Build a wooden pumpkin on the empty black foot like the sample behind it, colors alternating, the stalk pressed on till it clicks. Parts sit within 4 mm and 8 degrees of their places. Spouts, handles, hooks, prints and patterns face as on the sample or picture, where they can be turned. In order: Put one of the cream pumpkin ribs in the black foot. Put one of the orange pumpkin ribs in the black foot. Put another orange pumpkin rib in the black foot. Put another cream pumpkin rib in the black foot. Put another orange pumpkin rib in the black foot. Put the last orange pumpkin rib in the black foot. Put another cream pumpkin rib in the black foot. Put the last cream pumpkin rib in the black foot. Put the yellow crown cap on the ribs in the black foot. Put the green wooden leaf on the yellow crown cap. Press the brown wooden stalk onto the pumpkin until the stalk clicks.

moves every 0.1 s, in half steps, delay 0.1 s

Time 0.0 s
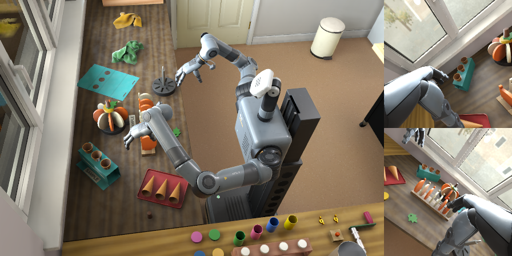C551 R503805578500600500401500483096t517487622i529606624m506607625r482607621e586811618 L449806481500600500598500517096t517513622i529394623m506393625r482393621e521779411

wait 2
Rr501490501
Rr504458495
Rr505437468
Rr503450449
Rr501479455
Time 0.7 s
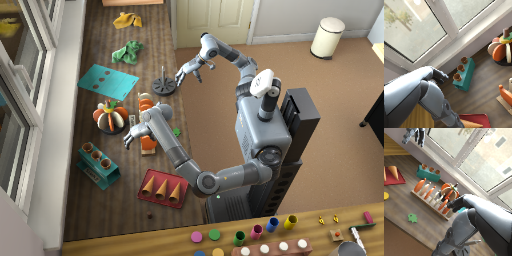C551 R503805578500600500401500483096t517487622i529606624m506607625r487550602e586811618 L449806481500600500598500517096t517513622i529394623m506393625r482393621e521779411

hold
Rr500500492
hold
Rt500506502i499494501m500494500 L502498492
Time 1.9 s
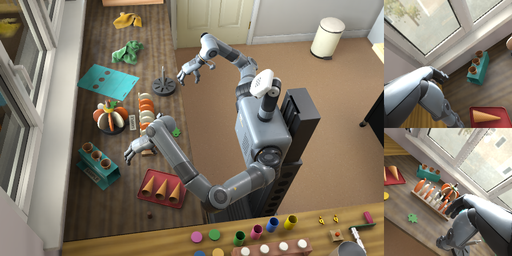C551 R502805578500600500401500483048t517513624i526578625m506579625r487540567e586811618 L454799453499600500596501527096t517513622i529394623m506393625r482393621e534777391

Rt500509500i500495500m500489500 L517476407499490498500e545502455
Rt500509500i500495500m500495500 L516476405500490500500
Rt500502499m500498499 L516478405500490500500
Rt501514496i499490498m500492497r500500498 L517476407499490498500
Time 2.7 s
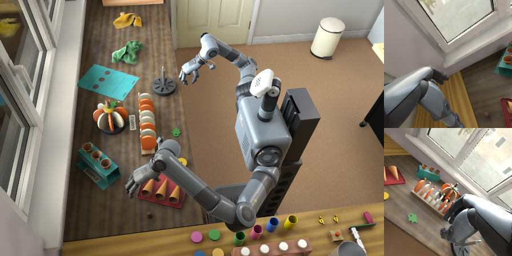C551 R502805578500600500401500483015t518532622i525563624m506564623r487540566e586811618 L462788411500600500591500541096t517513622i529394623m506393625r482393621e555775375

Rt499495501 L516476405500490500500
Ri500501500 L517476407500490500500
L517476407498490501500
L517476407497490499500
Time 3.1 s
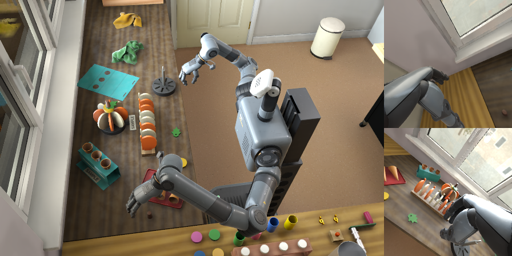C551 R502805578500600500401500483022t517527623i525567625m506566625r487540566e586811618 L465783390500600500588500548096t517513622i529394623m506393625r482393621e563773372

L516476405499490498500
L516478408500490500500
L516480412500490500500
L512482429500492500500
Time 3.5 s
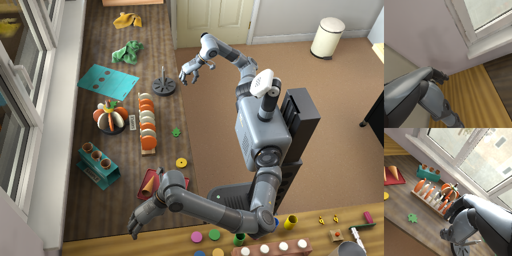C551 R502805578500600500401500483023t517527623i525567625m506566625r487540566e586811618 L469778369500600500584500555096t517513622i529394623m506393625r482393621e568772371

L508488453498496501500
L504494476498498501500
hold
L500498500
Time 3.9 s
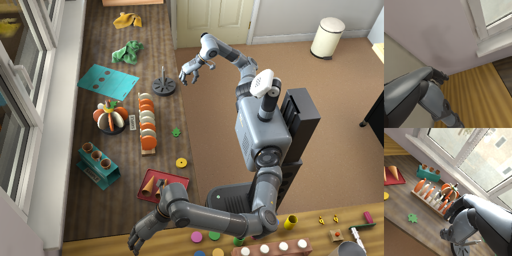C551 R502805578500600500401500483023t517527623i525567625m506566625r487540566e586811618 L470776360500600500582500557096t517513622i529394623m506393625r482393621e568771371

hold
hold
hold
R498500497497500499500
R495498492491502501500
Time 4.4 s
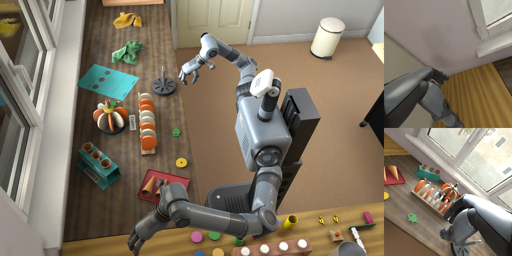C551 R502805577500600498401500483023t517527623i525567625m506566625r487540566e586811618 L470776360500600500582500557096t517513622i529394623m506393625r482393621e568771371

R491498485487504501500
R489498479481506500500
R484496475477508500500
R482494471471510499500
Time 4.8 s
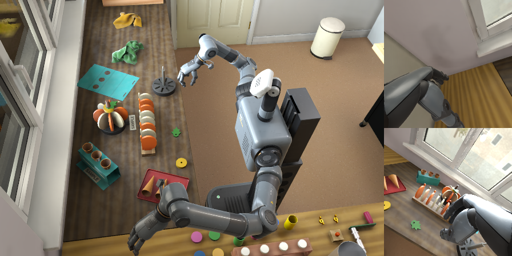C551 R499804572499599483401497489023t517527623i525567625m506566625r487540566e584812618 L470776360500600500582500557096t517513622i529394623m506393625r482393621e568771371

R481492465464512499500
R476488461458514498500
R473486456454514494500
R472482454449516489500
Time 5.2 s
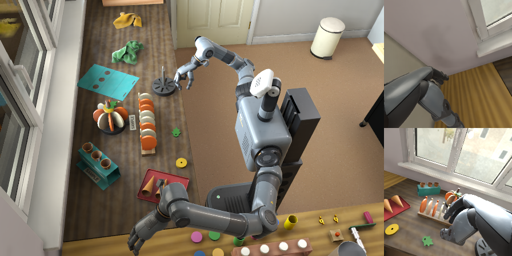C551 R494802563500590456400499498023t517527623i525567625m506566625r487540566e581814618 L470776360500600500582500557096t517513622i529394623m506393625r482393621e568771371

R469476453443518488500e485508498
R466472453438520484500
R464468454435520479500
R460462459430522475500
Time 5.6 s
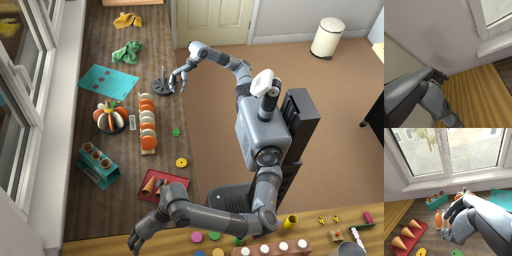C551 R487795551500561421402514510023t517527623i525567625m506566625r487540566e577815618 L470776360500600500582500557096t517513622i529394623m506393625r482393621e568771371

R456460464424522469500
R452460468422522461500
R446460477420522455500
R441462485417522450500
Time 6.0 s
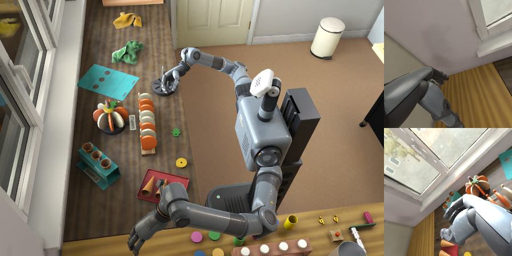C551 R474783543492500400415552506023t517527623i525567625m506566625r487540566e570818617 L470776360500600500582500557096t517513622i529394623m506393625r482393621e568771371

R435468493414522445500
R428476502413522439500
R423488508412520434500
R420498507409516429500e471502495
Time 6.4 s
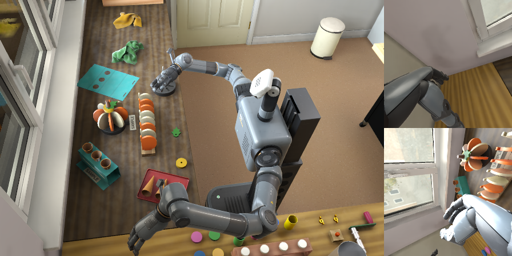C551 R459777543468452418442578477023t517527623i525567625m506566625r487540566e564821615 L470776360500600500582500557096t517513622i529394623m506393625r482393621e568771371

R422504499405510423500e466490498
R426510483404504414500e461478501
R428526472401502406500e456468501
R428550474402506399500e459460502
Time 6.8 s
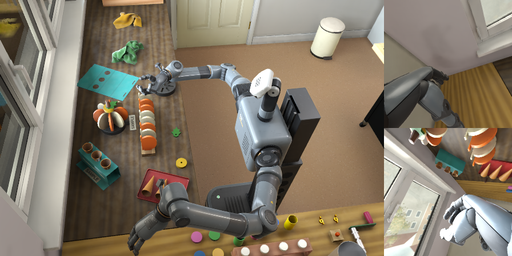C551 R440779542427442464488562423023t517527623i525567625m506566625r487540566e554817614 L470776360500600500582500557096t517513622i529394623m506393625r482393621e568771371

R427568482405512396500
R430558482408518402500
R437542478415522412500
R447538472422526419500
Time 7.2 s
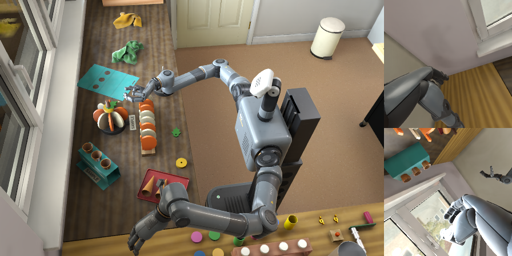C551 R422795539400504503496491400023t517527623i525567625m506566625r487540566e543809613 L470776360500600500582500557096t517513622i529394623m506393625r482393621e568771371

R460544470426530423500e446468482
R471552476431534423500e452460483
R478554483435538425500e452456480
R485554491440544429500e457454480
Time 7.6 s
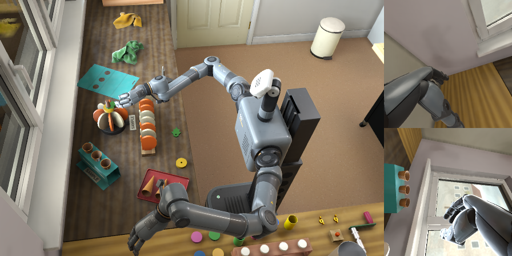C551 R417807535418556512459458419023t517527623i525567625m506566625r487540566e532802608 L470776360500600500582500557096t517513622i529394623m506393625r482393621e568771371

R492550498444550436500e462450481
R499544506447556441500e464452480
R503538512453560447500e472454482
R510534520459564453500e477452481 Le500498500
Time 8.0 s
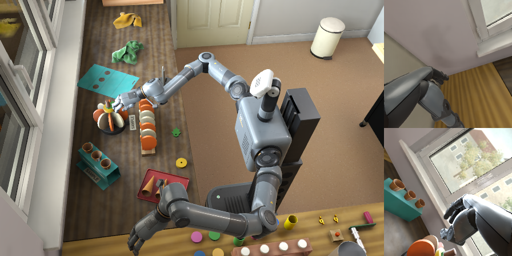C551 R418820538461592509411464472023t517527623i525567625m506566625r487540566e524792604 L470776360500600500582500557096t517513622i529394623m506393625r482393621e568771371

R515528528465568458500e479456482
R518522533471568464500e485454483 Le500500500
R522516536475568468500e488454484
R525510541480568475500e491460485
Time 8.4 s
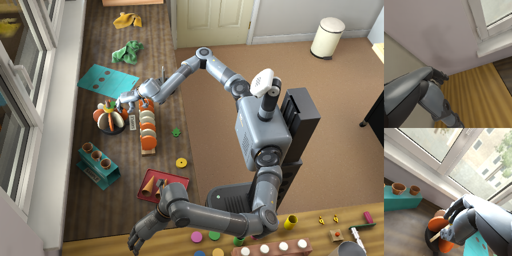C551 R423825545488599500405488528023t517527623i525567625m506566625r487540566e521782601 L470776360500600500582500557096t517513622i529394623m506393625r482393621e568771371

R527502544485568479500e494458487
R528498546489566483500e497460488
R530494545493562485500e497464488
R532492544495558489500e501466490
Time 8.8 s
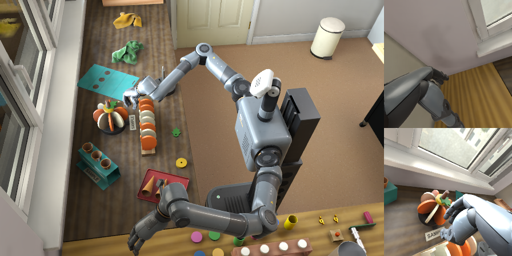C551 R429825554497600496426501567023t517527623i525567625m506566625r487540566e521773598 L470776360500600500582500557096t517513622i529394623m506393625r482393621e568771371

R531488542499554491500e501468490
R530486540501550494500e502472492
R529486536502544496500e503476493
R527486533504540495500e503480493
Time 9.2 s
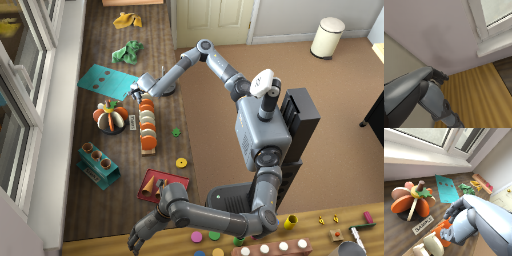C551 R437821565499600496461503592023t517527623i525567625m506566625r487540566e522766597 L470776360500600500582500557096t517513622i529394623m506393625r482393621e568771371

R524486527504534495500e503482493
R521488522503528498500e502486496 L500500500
R519488519504524500500e503486498
R516490514503518498500e502488496
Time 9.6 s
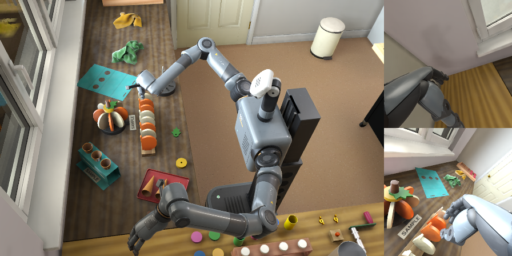C551 R442818570500600499481501598023t517527623i525567625m506566625r487540566e523763596 L470776360500600500582500557096t517513622i529394623m506393625r482393621e568771371

R511494510502512499500e501494497
R506498506502506499500
R501500502502502499500
R500500500
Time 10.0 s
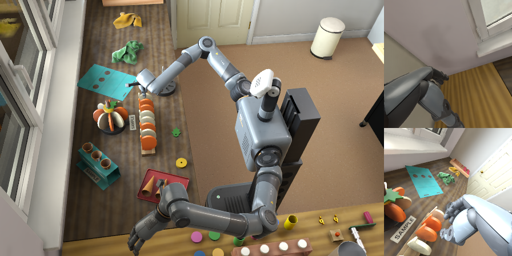C551 R443818571500600500486500599023t517527623i525567625m506566625r487540566e523762596 L470776360500600500582500557096t517513622i529394623m506393625r482393621e568771371

hold
hold
R500492500
R500484500
R500472500
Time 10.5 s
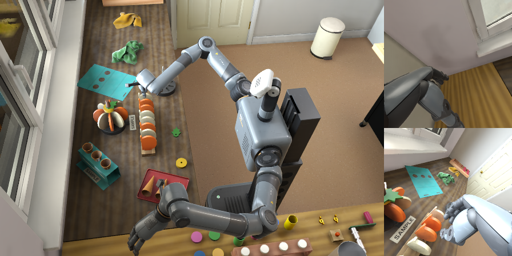C551 R443817571500600500486500599023t517527623i525567625m506566625r487540566e523762596 L470776360500600500582500557096t517513622i529394623m506393625r482393621e568771371

R500466500
hold
R500502500
R500518500
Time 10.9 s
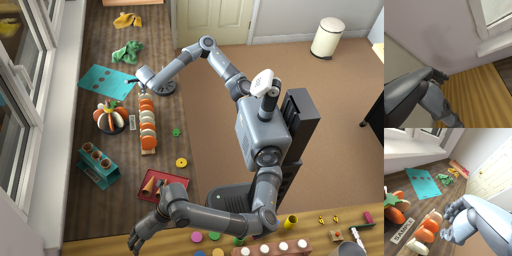C551 R443812571500600500486500599023t517527623i525567625m506566625r487540566e523761596 L470776360500600500582500557096t517513622i529394623m506393625r482393621e568771371

R500522500498500501500
R500514500
hold
hold
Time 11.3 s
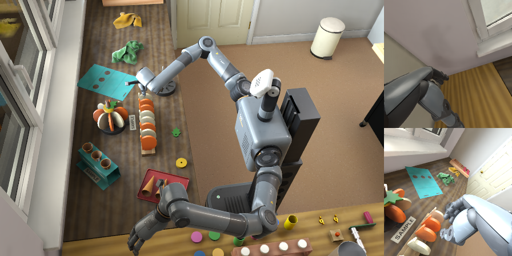C551 R443815571500600499486500599023t517527623i525567625m506566625r487540566e523762596 L470776360500600500582500557096t517513622i529394623m506393625r482393621e568771371

hold
hold
B500500497
B500500491
B500500484
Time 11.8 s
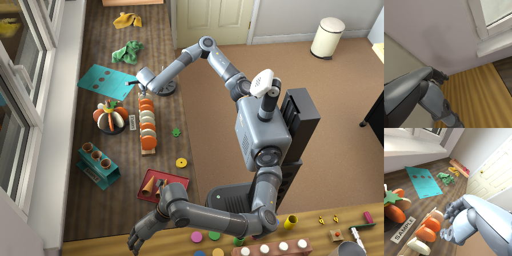C551 R444815572500600500486500599023t517527623i525567625m506566625r487540566e524762597 L469776361500600500582500557096t517513622i529394623m506393625r482393621e567771371

B500500477
B500500471
R500500504 L498500504 B500500465
B500500460
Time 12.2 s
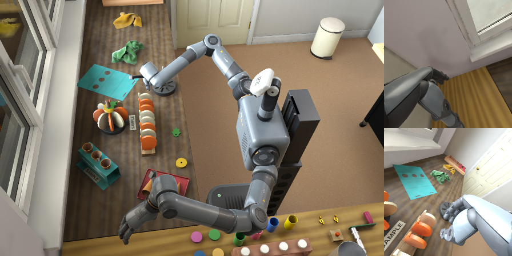C551 R452815587500600500497500600023t517527623i525567625m506566625r487540566e533762603 L456776375500600500588500548096t517513622i529394623m506393625r482393621e557771375

B500500455
L501498502 B500500450
R501500502500502500500 B500500445
B500500441
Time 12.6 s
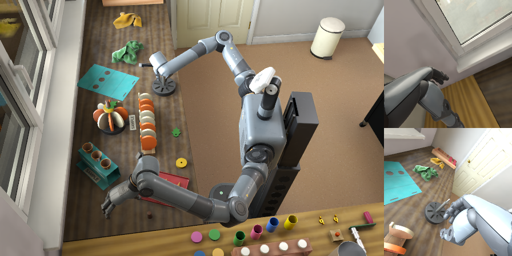C551 R469815610500600500513500599023t517527623i525567625m506566625r487540566e550762612 L439776399500600500594500533096t517513622i529394623m506393625r482393621e539771383

L499500503 B500500436
B500500432
B500500428
R503500501 L501498502 B500500425
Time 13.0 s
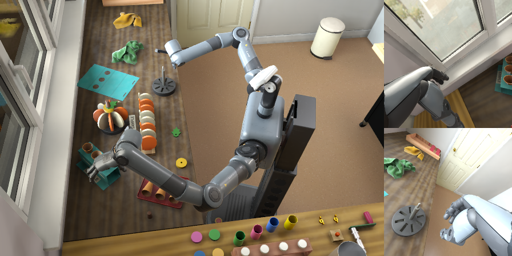C551 R491815632500600500531500595023t517527623i525567625m506566625r487540566e575762620 L423776431500600500599500516096t517513622i529394623m506393625r482393621e516771398

B500500422
B500500420
B500500418
B500500417
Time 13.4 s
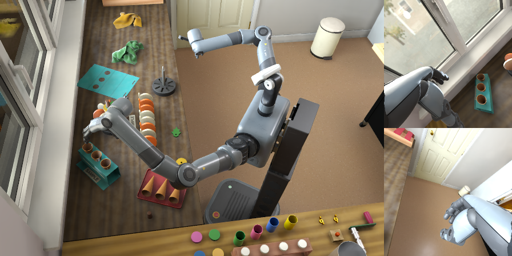C551 R533815656500600500556500583023t517527623i525567625m506566625r487540566e605762622 L412776482500600500599500488096t517513622i529394623m506393625r482393621e495771421

B500500416
B500500416
B500500415
B500500416
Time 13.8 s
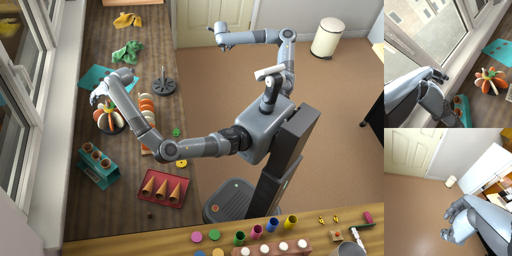C551 R570815667500600500573500568023t517527623i525567625m506566625r487540566e637762617 L414776524500600500594500466096t517513622i529394623m506393625r482393621e479771450

B500500417
B500500419
B500500421
B500500424
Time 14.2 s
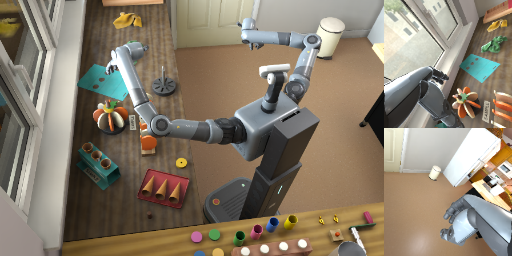C551 R614815670499600500588500548023t517527623i525567625m506566625r487540566e666762604 L426776569500600500583500444096t517513622i529394623m506393625r482393621e472771482

B500500426
B500500430
B500500433
B500500438
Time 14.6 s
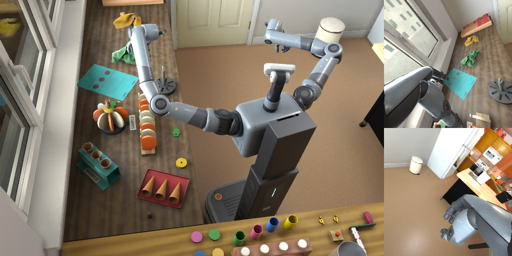C551 R651815662499600500596501528023t517527623i525567625m506566625r487540566e688762587 L446776606500600500569500427096t517513622i529394623m506393625r482393621e471771510

B500500443
B500500448
L498500497 B500500453
R497498499 B500500458
